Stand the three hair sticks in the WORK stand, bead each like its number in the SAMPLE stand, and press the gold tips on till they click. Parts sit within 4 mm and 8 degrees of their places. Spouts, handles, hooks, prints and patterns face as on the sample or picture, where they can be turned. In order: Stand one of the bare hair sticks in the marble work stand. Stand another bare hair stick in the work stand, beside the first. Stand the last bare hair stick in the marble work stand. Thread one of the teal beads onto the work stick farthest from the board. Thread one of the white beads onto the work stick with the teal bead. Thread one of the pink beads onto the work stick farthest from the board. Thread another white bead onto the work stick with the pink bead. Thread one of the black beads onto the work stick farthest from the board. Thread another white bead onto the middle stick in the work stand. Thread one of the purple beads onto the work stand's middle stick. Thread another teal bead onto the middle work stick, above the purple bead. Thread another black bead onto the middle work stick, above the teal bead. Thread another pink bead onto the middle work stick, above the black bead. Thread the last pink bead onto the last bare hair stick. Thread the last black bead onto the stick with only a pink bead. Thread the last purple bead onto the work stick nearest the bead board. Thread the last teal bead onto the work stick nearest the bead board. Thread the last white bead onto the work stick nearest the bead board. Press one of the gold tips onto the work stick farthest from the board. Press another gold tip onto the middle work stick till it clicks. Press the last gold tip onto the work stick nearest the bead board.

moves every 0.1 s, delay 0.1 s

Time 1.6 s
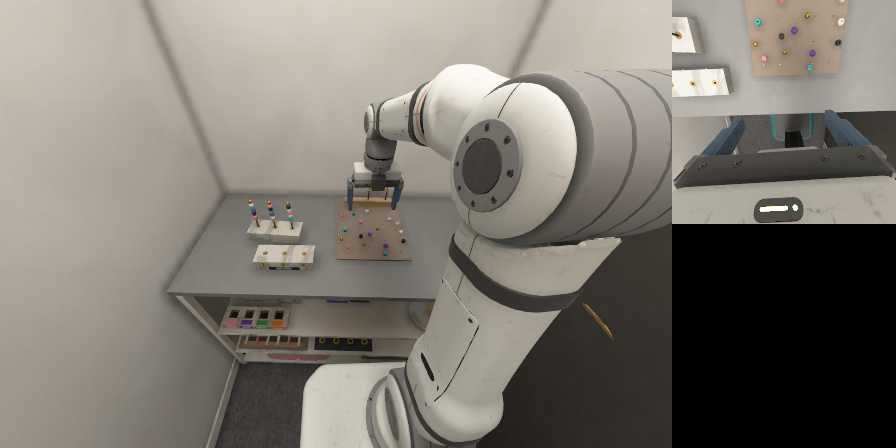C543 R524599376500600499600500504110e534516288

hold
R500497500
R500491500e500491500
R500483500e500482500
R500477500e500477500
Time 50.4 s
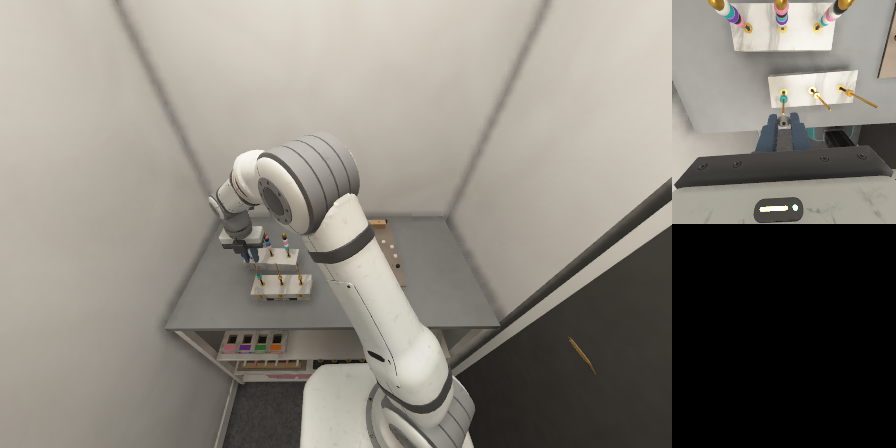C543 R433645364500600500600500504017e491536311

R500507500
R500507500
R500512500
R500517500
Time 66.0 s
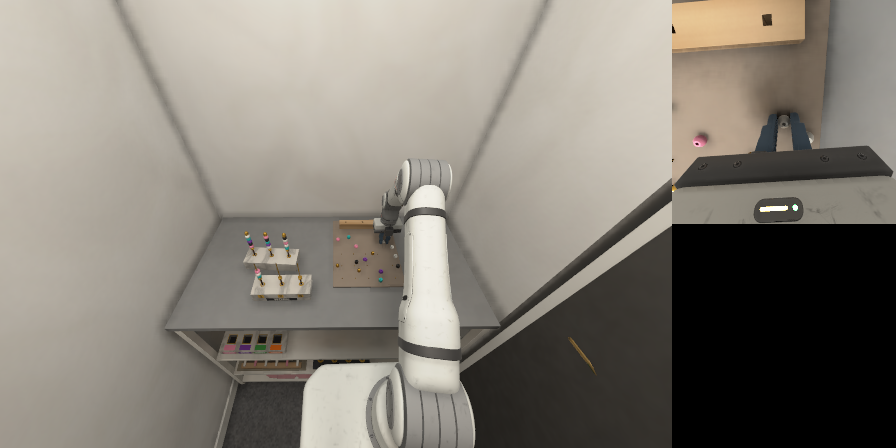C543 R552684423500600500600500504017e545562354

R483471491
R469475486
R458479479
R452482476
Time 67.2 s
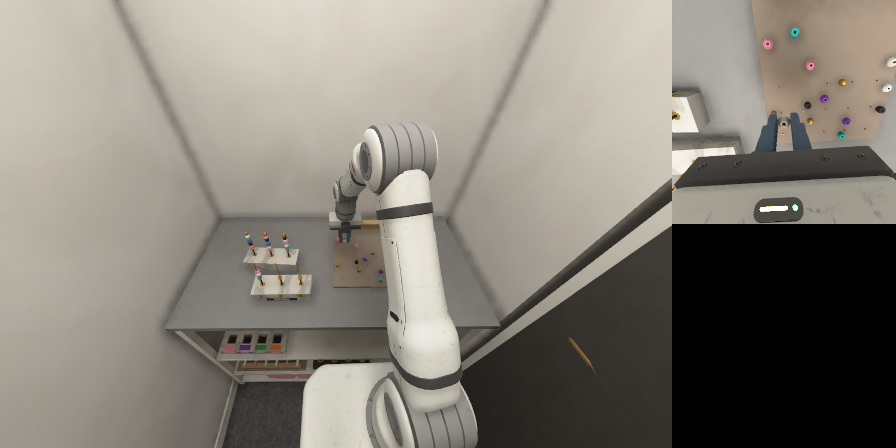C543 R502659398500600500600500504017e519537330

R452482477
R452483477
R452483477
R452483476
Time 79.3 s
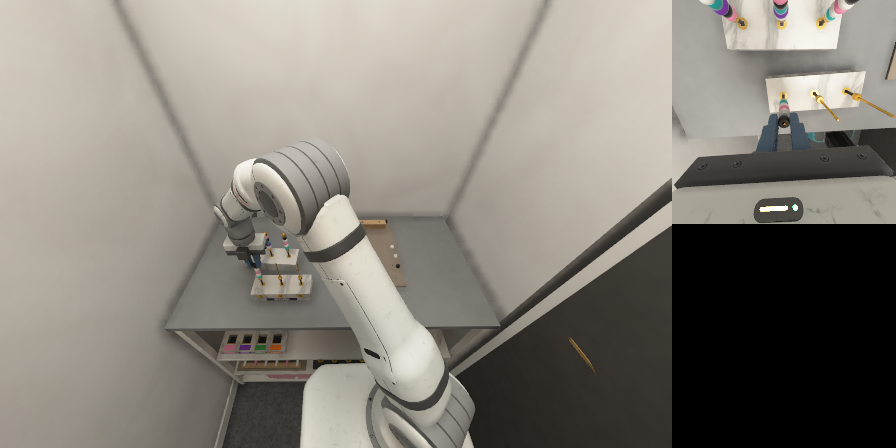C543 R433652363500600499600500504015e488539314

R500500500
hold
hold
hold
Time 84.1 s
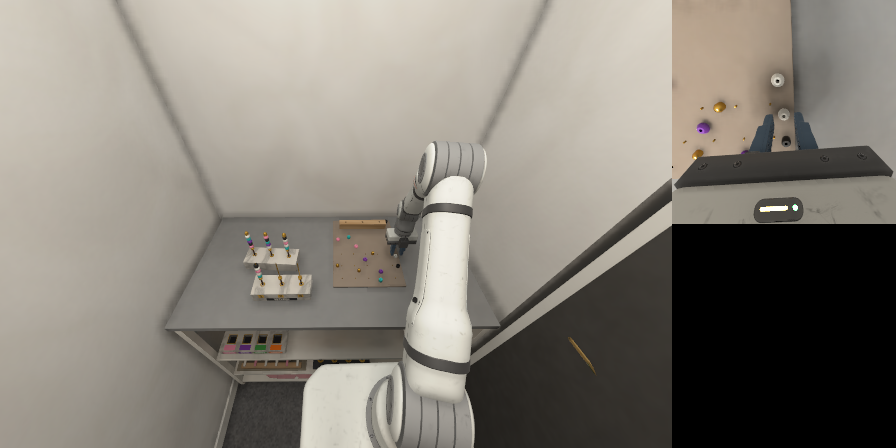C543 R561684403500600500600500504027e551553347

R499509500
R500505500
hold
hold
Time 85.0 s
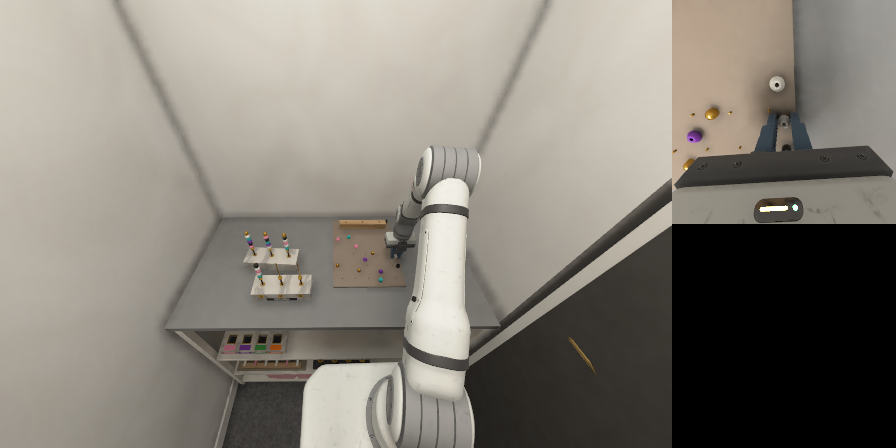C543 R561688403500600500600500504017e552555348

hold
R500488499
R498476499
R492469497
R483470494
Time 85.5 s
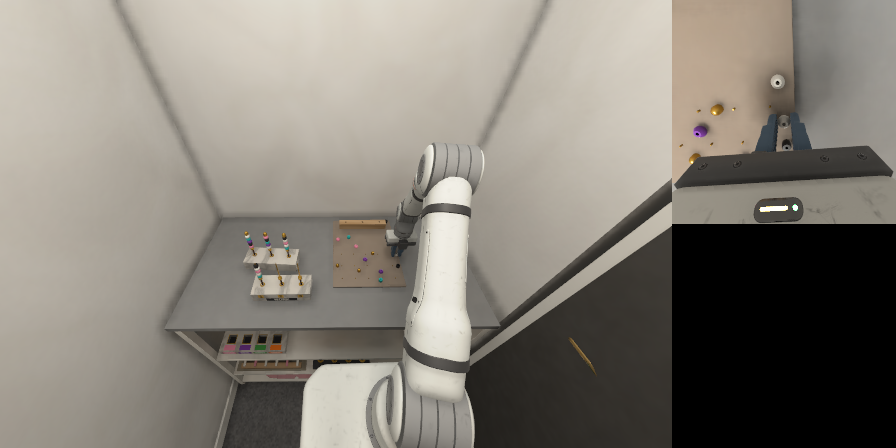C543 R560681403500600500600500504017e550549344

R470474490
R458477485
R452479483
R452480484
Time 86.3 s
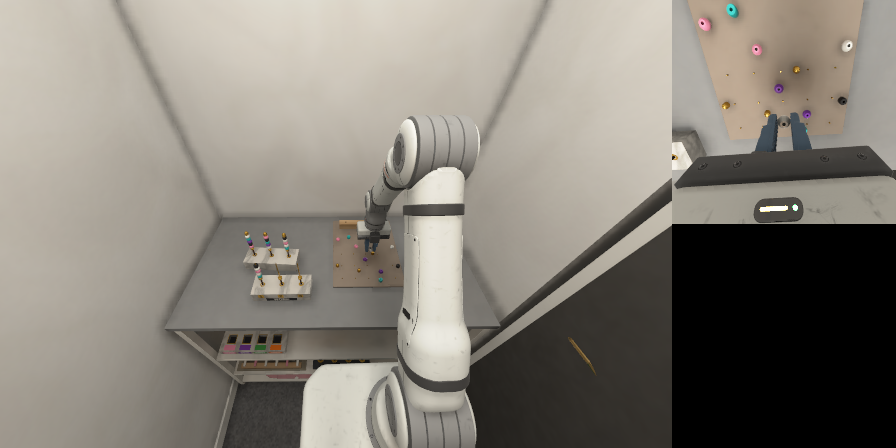C543 R526662391500600500600500504017e530533328

R452480484
R452481484
R451481484
R451480484
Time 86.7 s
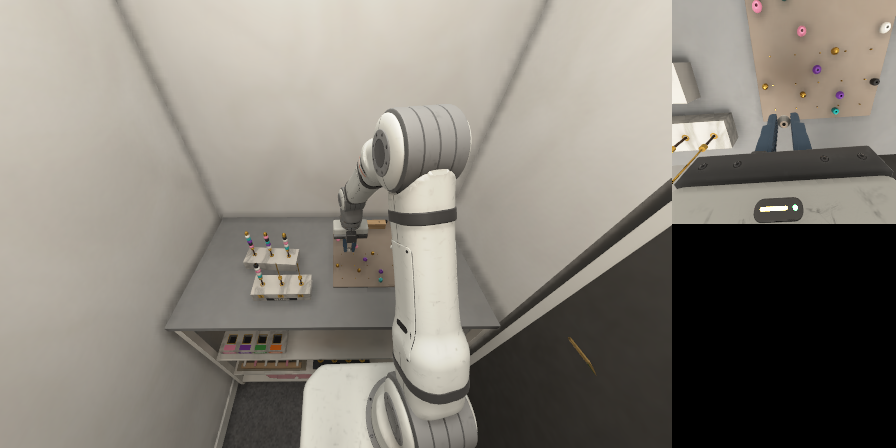C543 R506654384500600500600500504017e522529319

R452480483
R452480483
R451482483
R450484483
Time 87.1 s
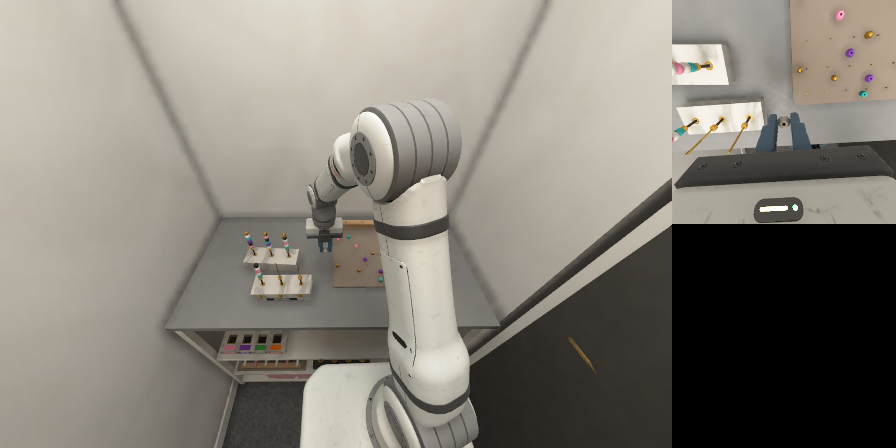C543 R485645376500600500600500504017e515527312

R449488483
R449491483
R451493483
R454495484
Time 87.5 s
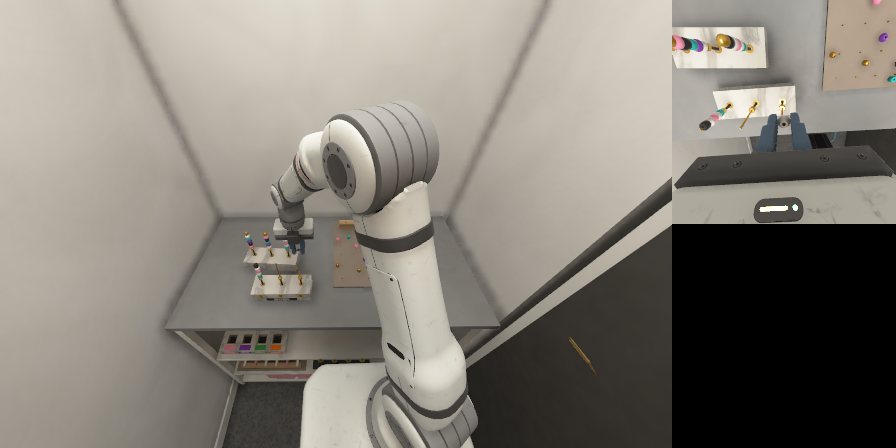C543 R463641369501600500600499504017e507527308

R465500488
R478505493
R490505497
hold
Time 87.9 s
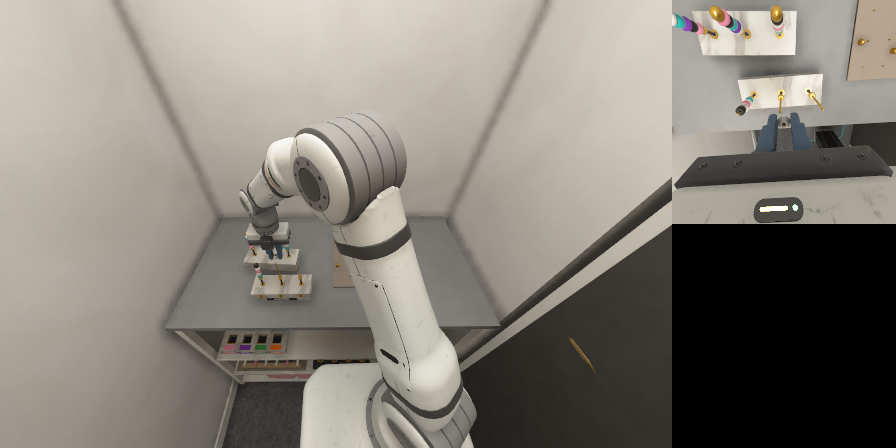C543 R451641364501600500600499504017e502529308

hold
hold
R501507501
R500514500
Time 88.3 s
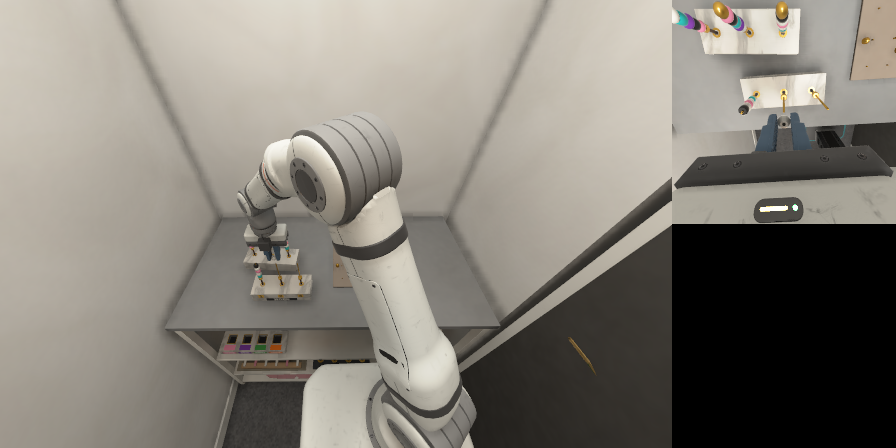C543 R450641364500600500600500504017e501529309

R500514500
R500510500
R501507500
R500509500
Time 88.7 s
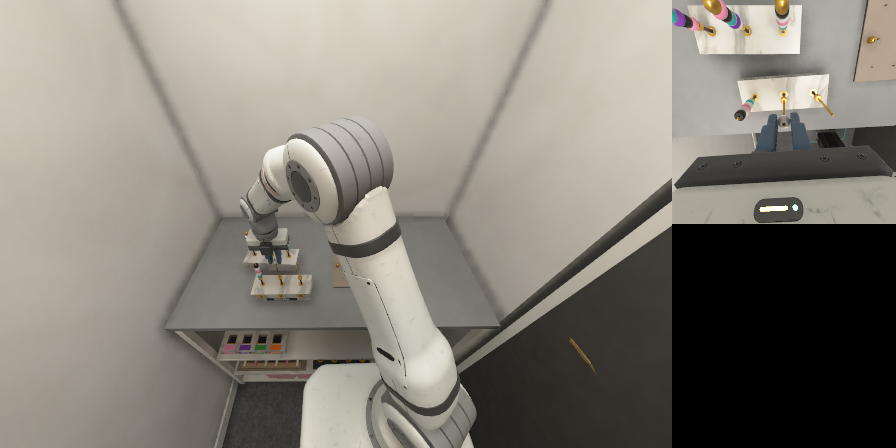C543 R450647364500600500600500504017e500531310

R500516500
R500524500
R500529499
R500531499
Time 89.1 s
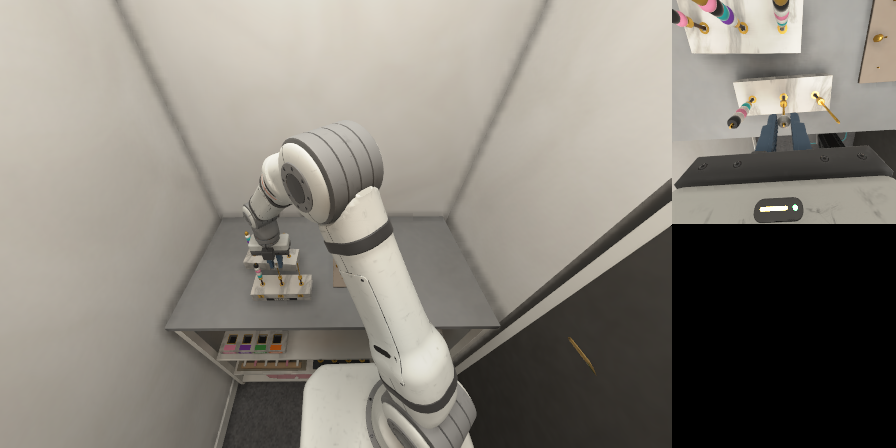C543 R450655364500600500600500504017e496535314

R500529500
R500524500
R500514500
hold
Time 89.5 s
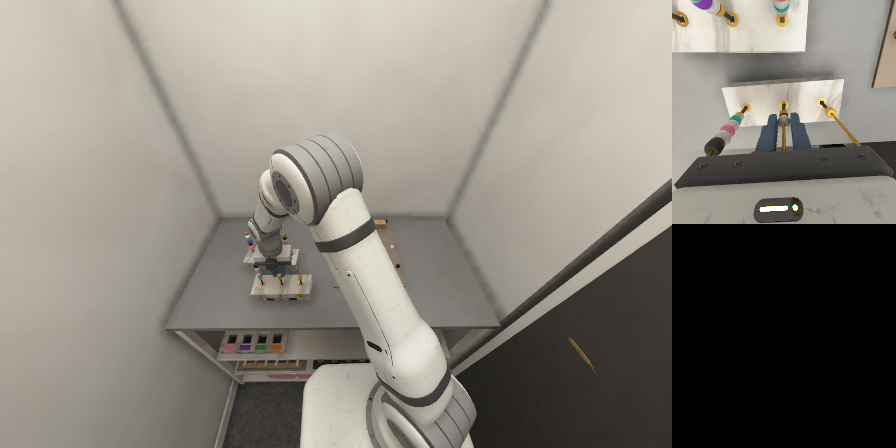C543 R450666364500600500600500504017e493539318

hold
hold
R500500500500500500508
hold
hold
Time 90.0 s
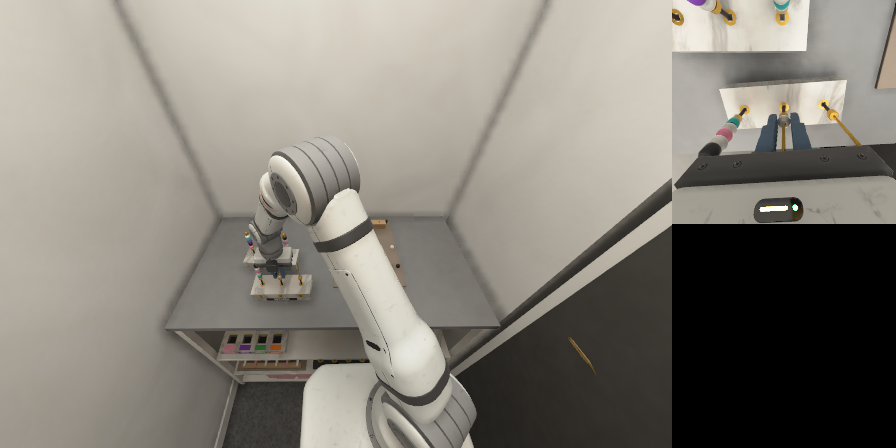C543 R450666364500600500600500504017e493539318

hold
R500498500
R500487500
R500474500
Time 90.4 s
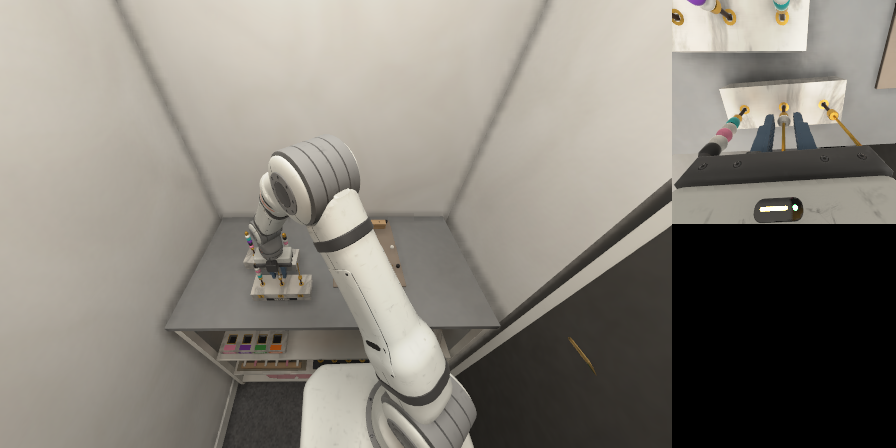C543 R450666364500600500600500504025e493538317

R501463499
R502458500500500500503
R507459503
R516465507
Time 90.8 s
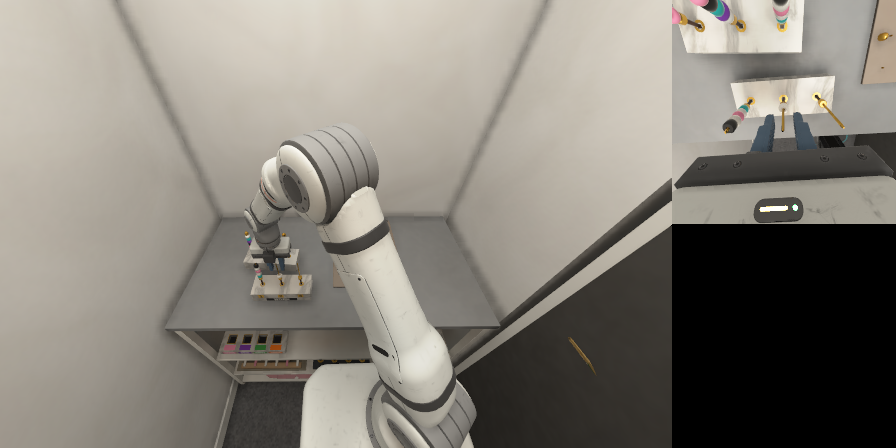C543 R451650364500600500600500504028e500531311

R530479513
R542492518
R548500521
R549504521
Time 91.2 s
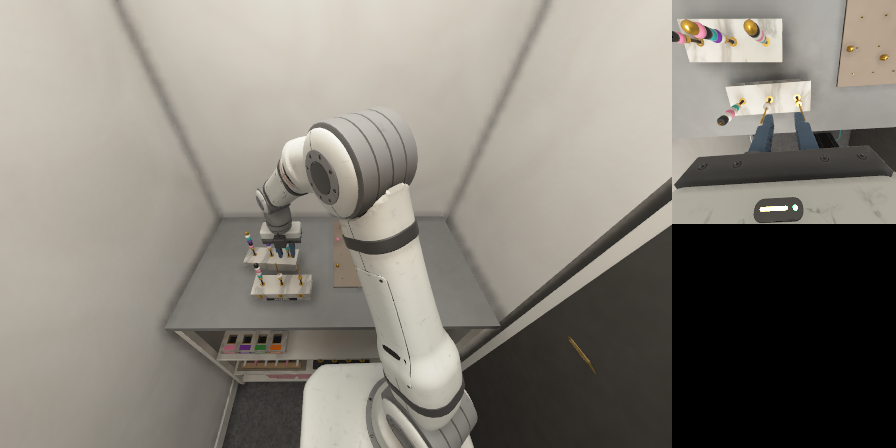C543 R465642371500600500600500504028e509528311

R548510520
R547516520
R545521519
R544524518
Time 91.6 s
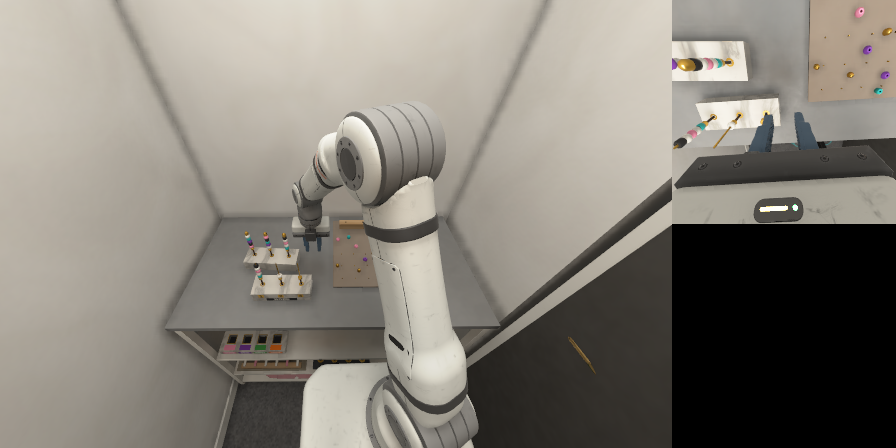C543 R485648379500600500600500504028e516529317

R543525518
R543525518
R543525519
R543525518
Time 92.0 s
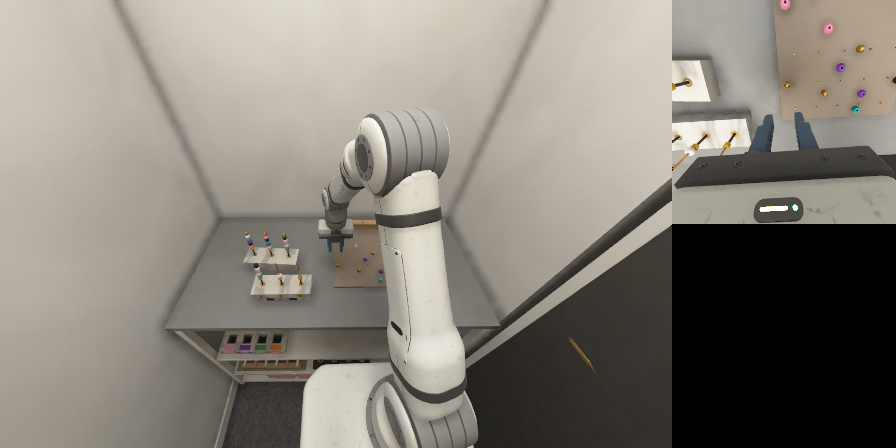C543 R503658387500600500600500504028e522534326

R543525518
R542525518
R538525516
R532524513
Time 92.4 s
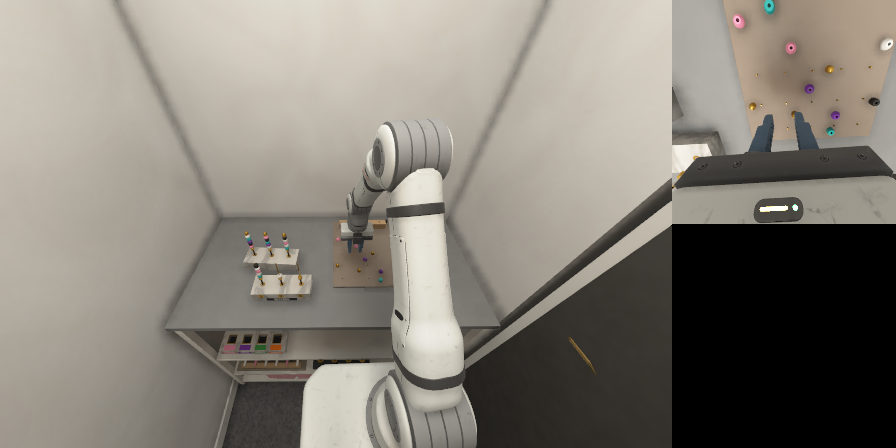C543 R521669395499600500600501504028e530541337

R521522509
R511519504
R503511501
hold
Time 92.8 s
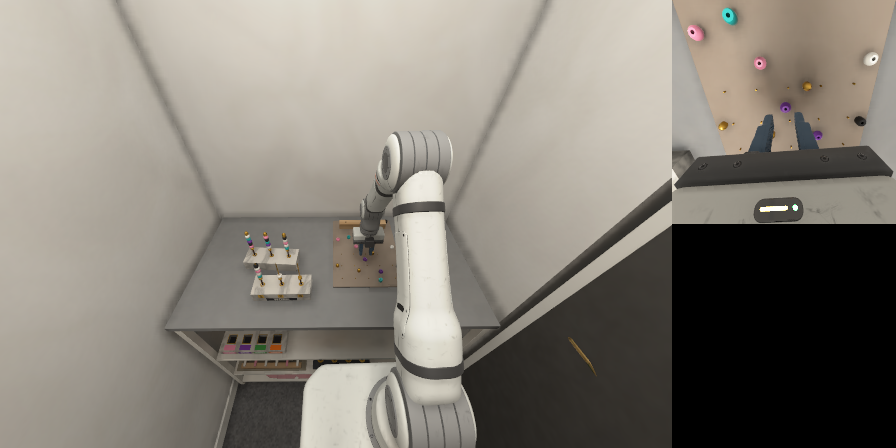C543 R529678398500600500600500504028e533546342

hold
R500499500
R500501501
R501508501
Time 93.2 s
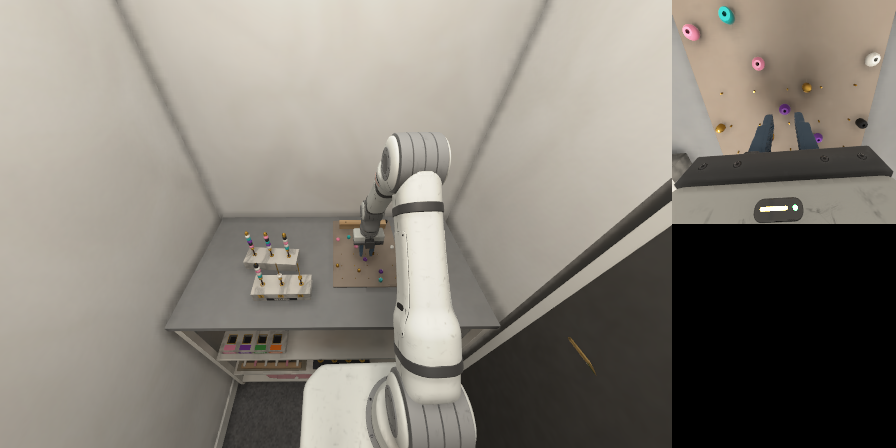C543 R529678398500600500600500504028e533546342

R501515501
R501517501
R500516500
R500513499
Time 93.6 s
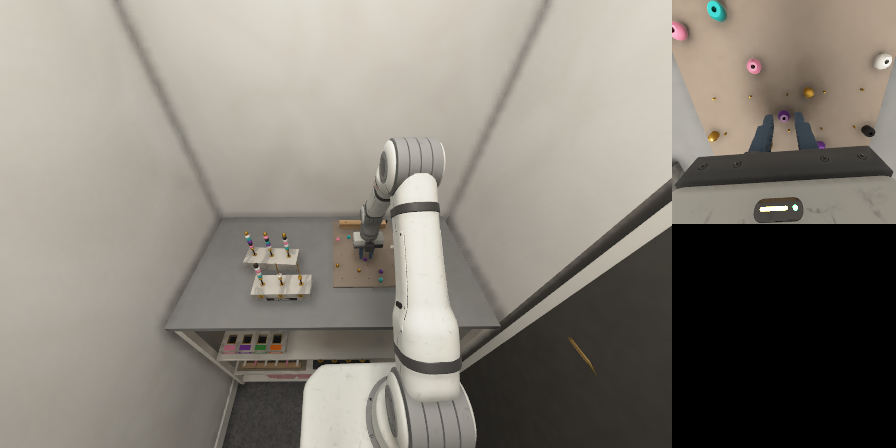C543 R529685399500600500600500504028e533550346

R500510499
R500505500
hold
hold
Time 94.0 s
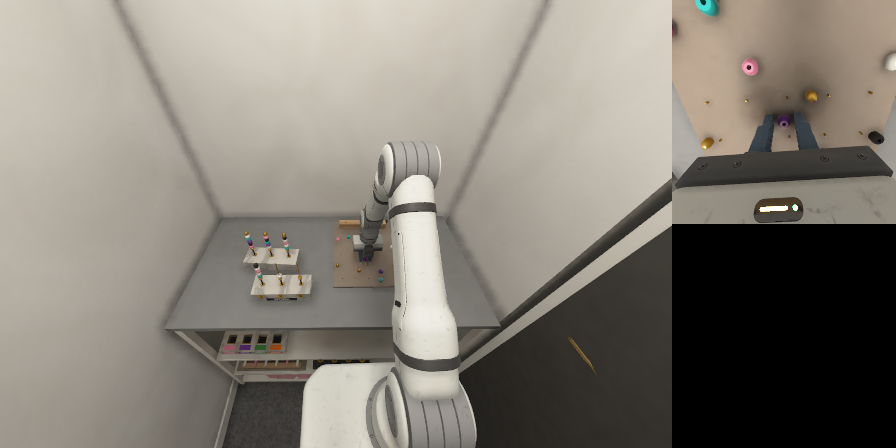C543 R529688399500600500600500504028e532552347

R500500499500500500488
hold
hold
hold
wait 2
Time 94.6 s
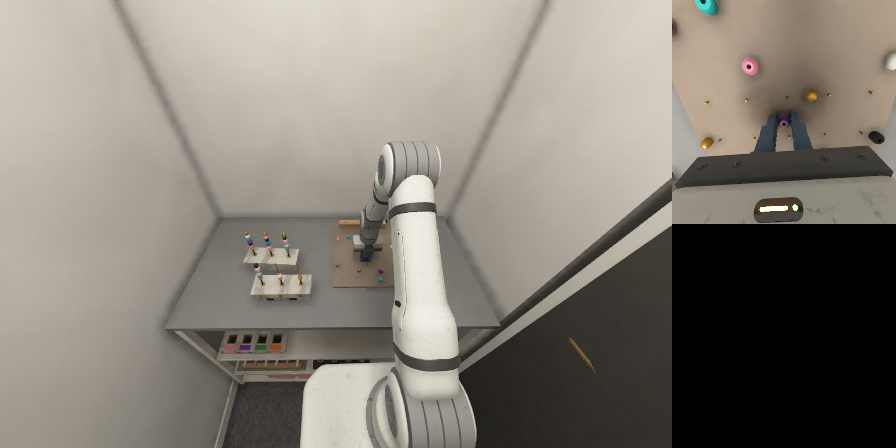C543 R529688399500600500600500504018e532552347

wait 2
R500488500
R499477500
R495470498
R488470494
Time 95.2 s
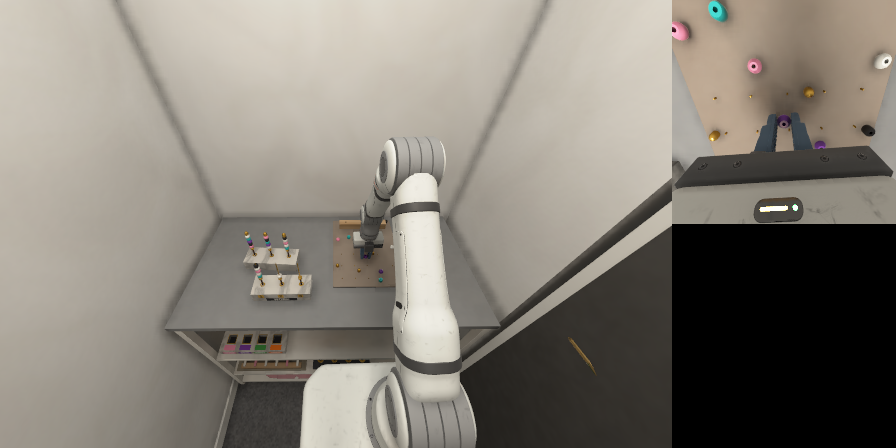C543 R528680398500600500600500504018e532547343

R476470490
R465471485
R459472482
R458473482
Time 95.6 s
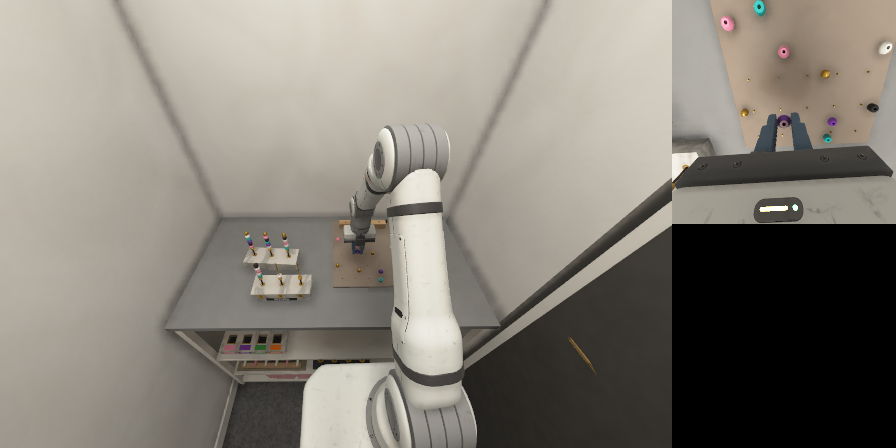C543 R515668393500600500600500504018e526538333

R459473482
R459473482
R458473482
R458473482
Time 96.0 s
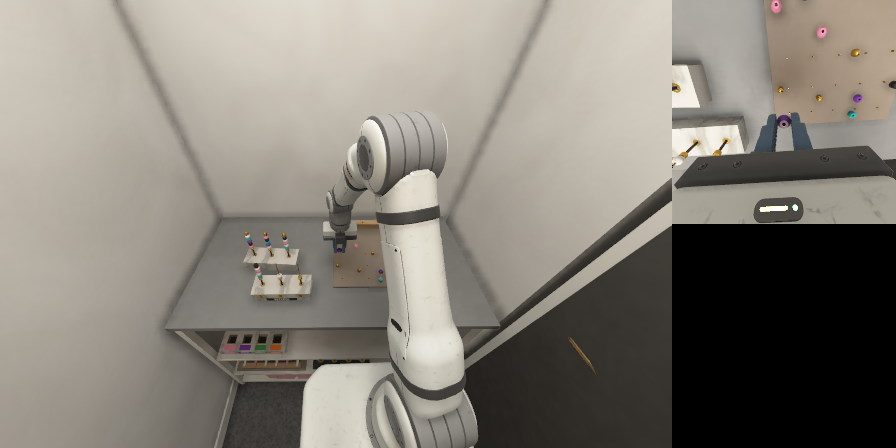C543 R498656385500600500600500504018e519532323

R458473482
R458474482
R457477481
R455480481
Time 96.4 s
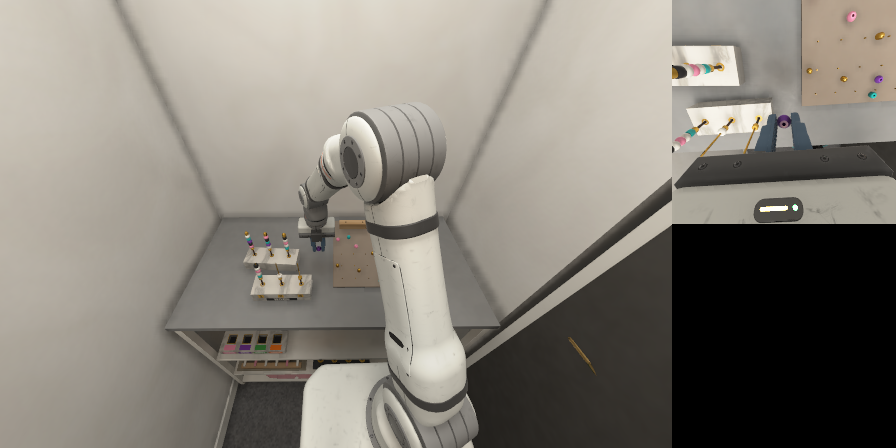C543 R480645377500600500600500504018e513528313

R454485481
R453489480
R454493480
R457495482
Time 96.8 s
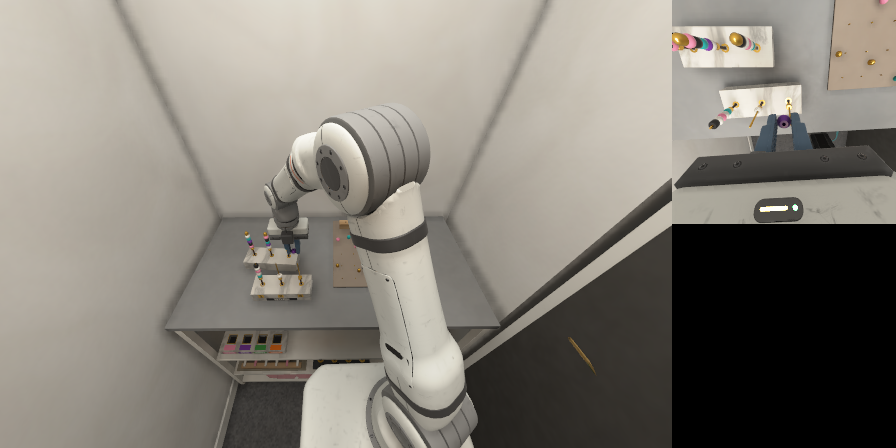C543 R460640368500600500600499504018e506528309

R468501486
R480505491
R491504497
hold
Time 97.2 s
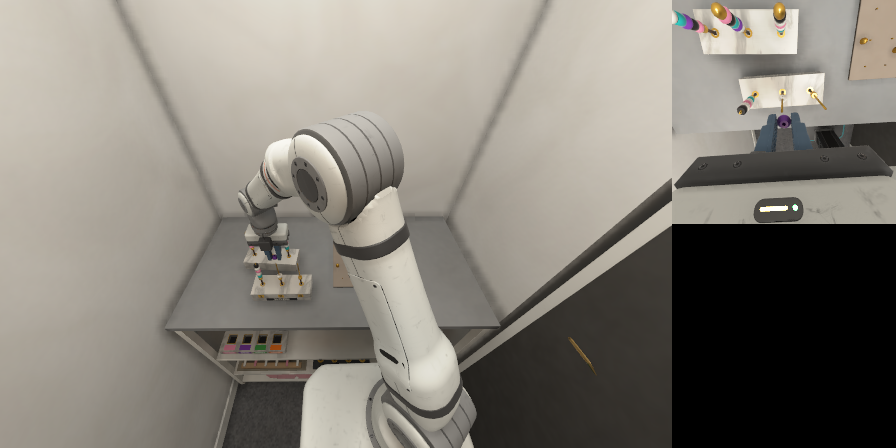C543 R450641364500600500600500504018e502529308

hold
hold
hold
R500507499
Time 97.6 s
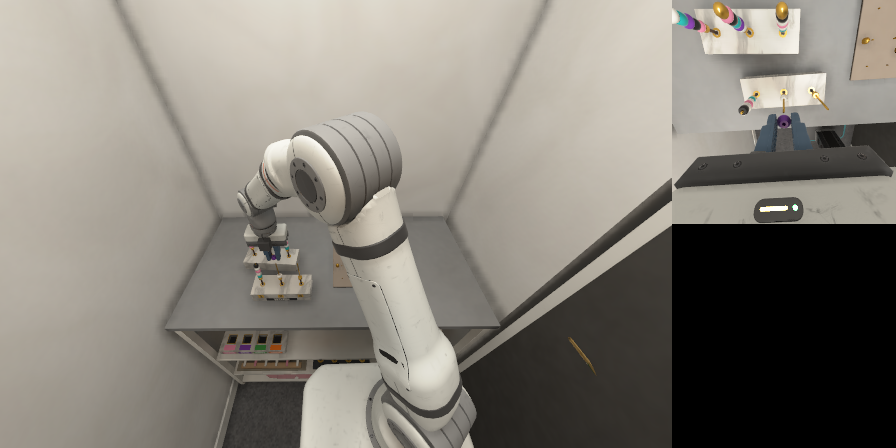C543 R450641364500600500600500504018e502529308

R500514499
R500514500
R500510501
R501507500
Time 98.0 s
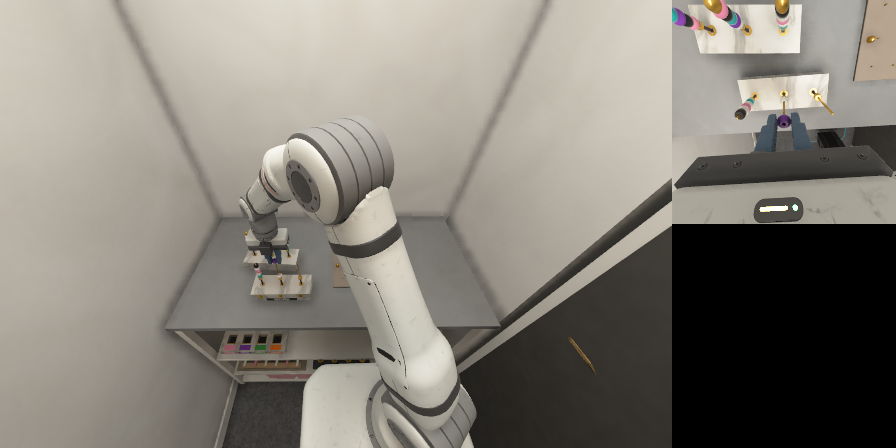C543 R450646364500600500600500504018e500531310

R500507499
R500512500
R500517500
R500523500
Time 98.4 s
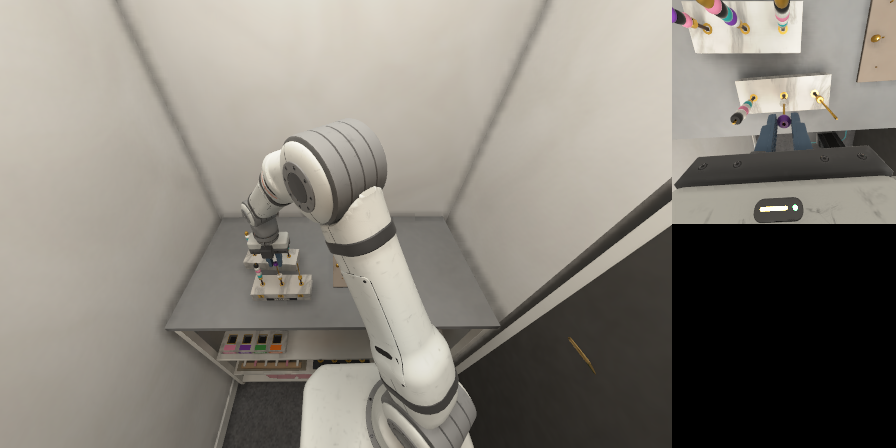C543 R450651364500600500600500504018e498533312

R500527500
R500526499
R500521500
R500512500
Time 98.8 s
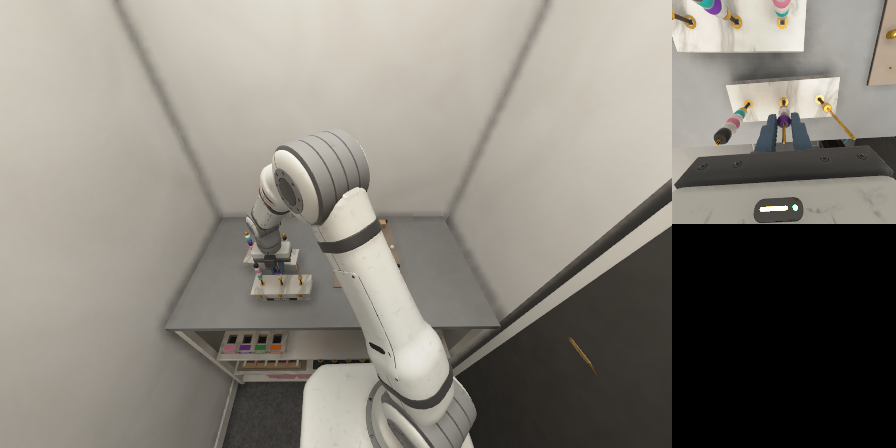C543 R450662364500600500600500504018e494537316

hold
hold
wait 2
R500500500500500500508
hold
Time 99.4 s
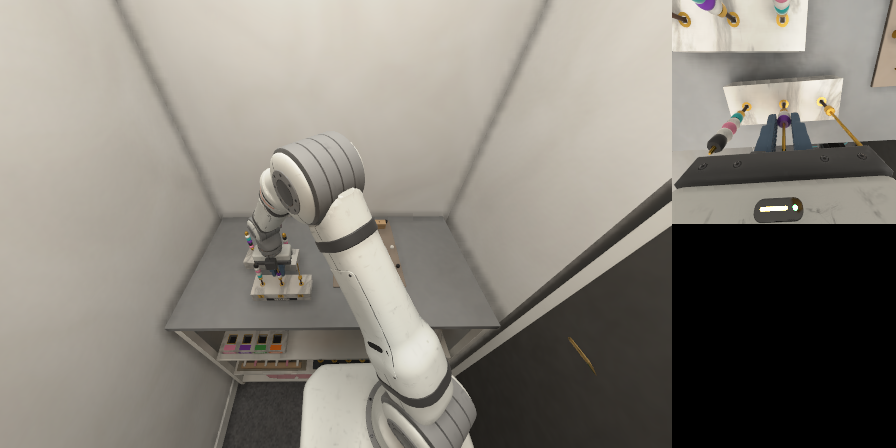C543 R450663364500600500600500504018e494537317

hold
hold
R500493499
R500480499
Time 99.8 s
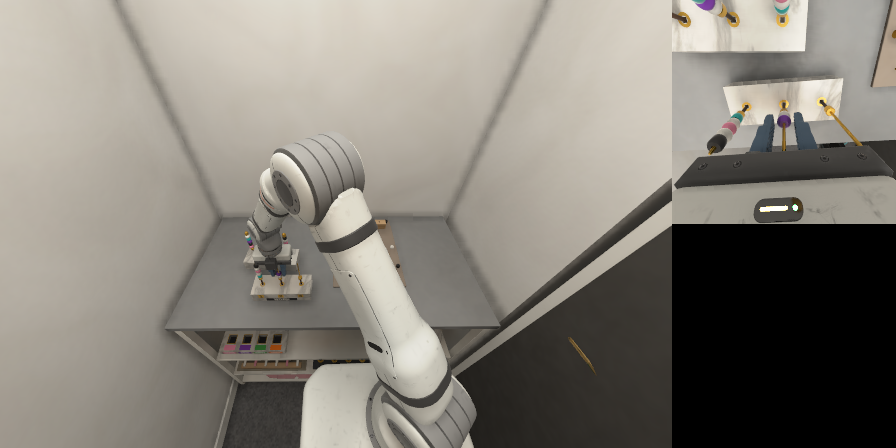C543 R450662364500600500600500504026e494537316

R501468500
R501460500
R506462507
R516470517
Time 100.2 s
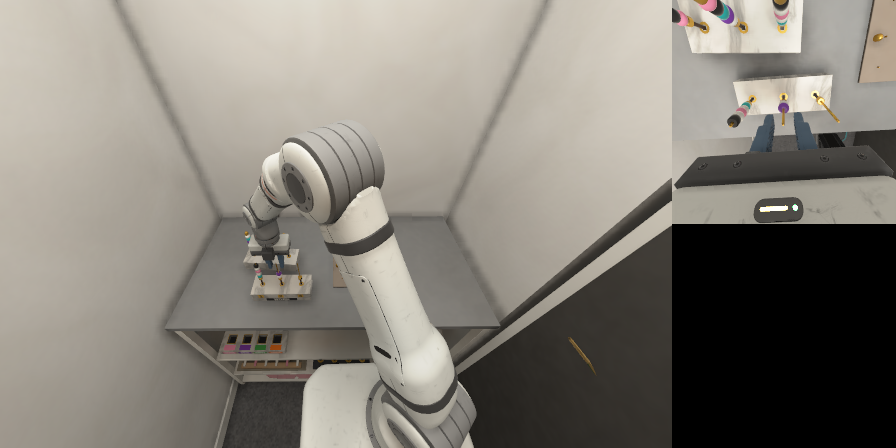C543 R451647365500600500600500504026e500531311

R527483527
R533495534
R535506537
R535513537
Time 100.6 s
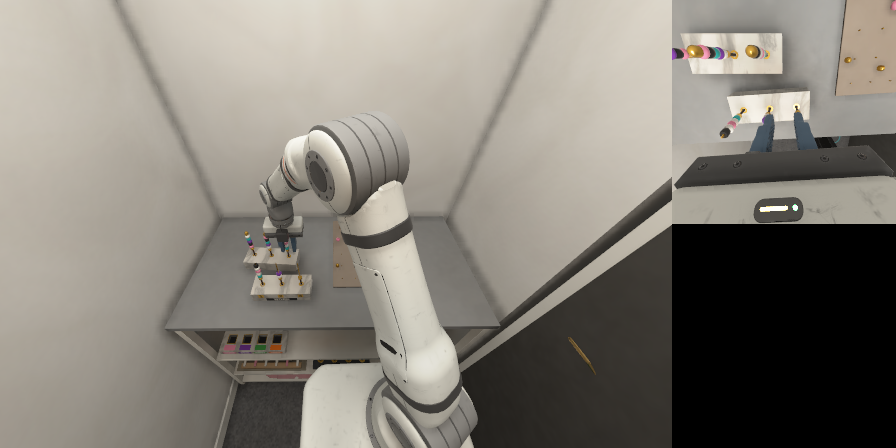C543 R464644378500600500600500504026e506531316

R535517537
R535519536
R534521535
R534521535
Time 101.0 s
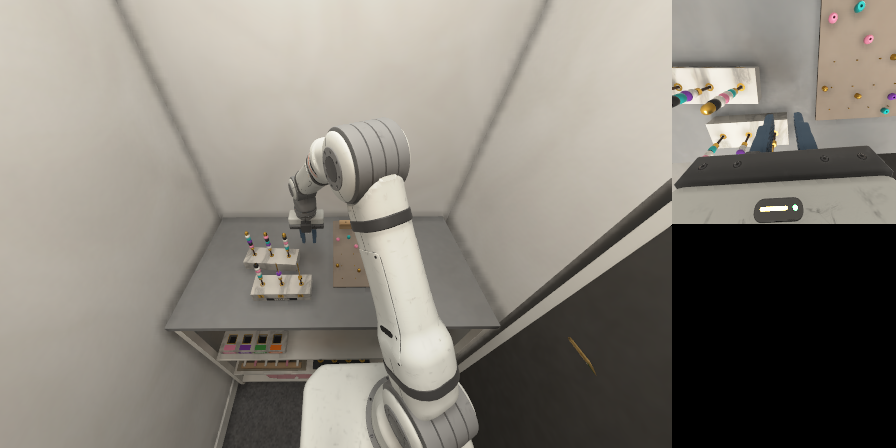C543 R478652394500600499600500504026e510537327

R534521535
R534521535
R534521535
R534520535
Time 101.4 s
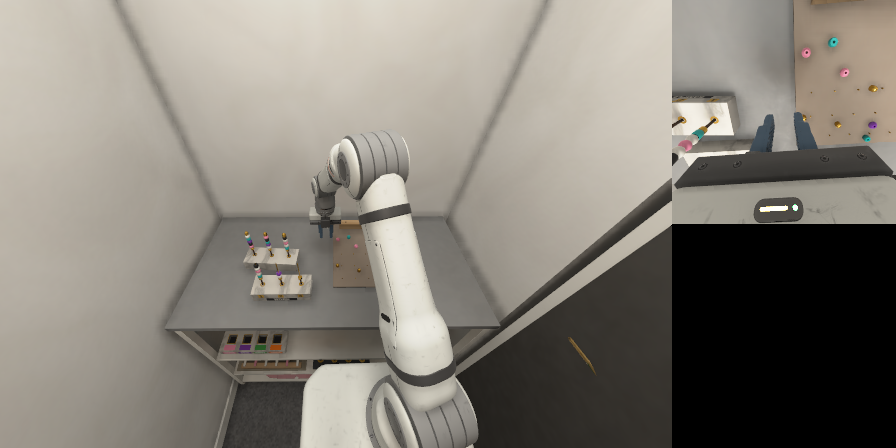C543 R493661409500600499600500504026e515546339

R534520534
R533521534
R531521533
R528521529
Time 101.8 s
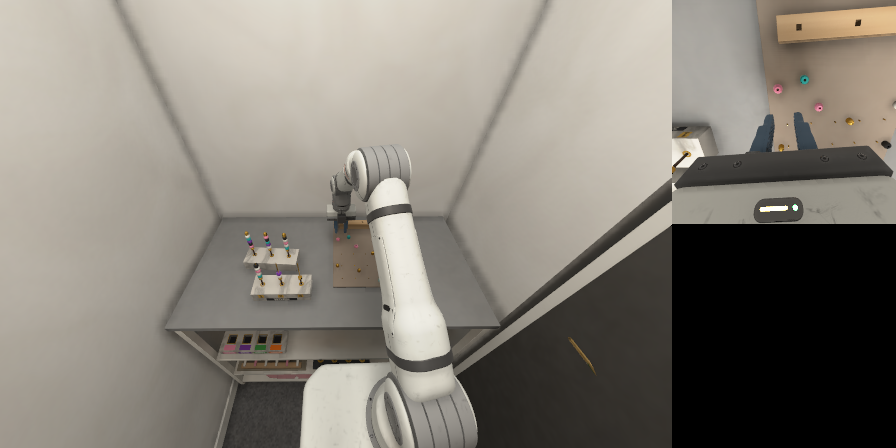C543 R506670424500600499600500504026e521557350

R521521521
R513520513
R505515506
hold
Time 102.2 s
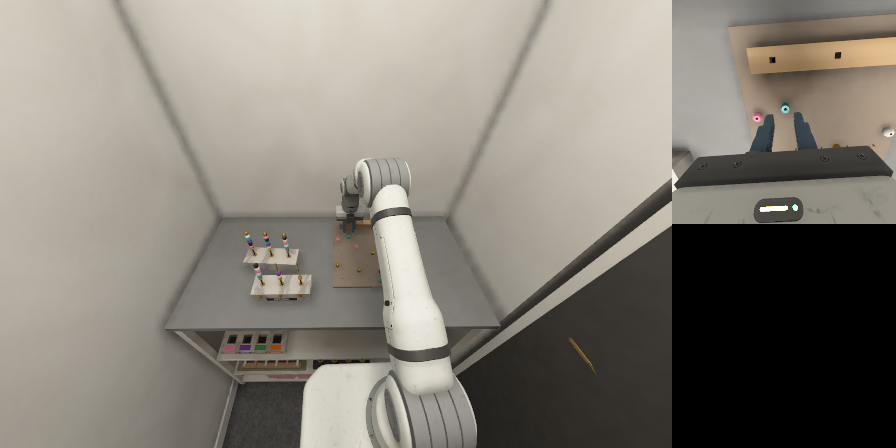C543 R513678430500600500600500504026e524565356

hold
hold
R500500500
R500501500
R501508500
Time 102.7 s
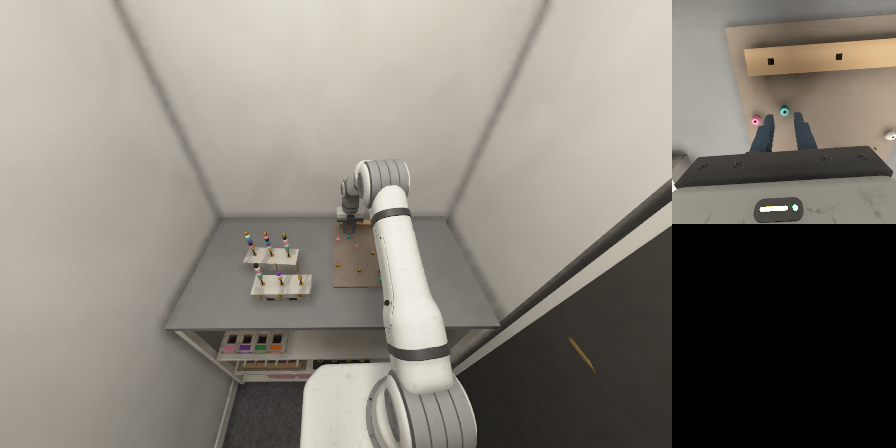C543 R513678430500600500600500504026e524565356

R501514500
R500518500
R500516500
R500513499
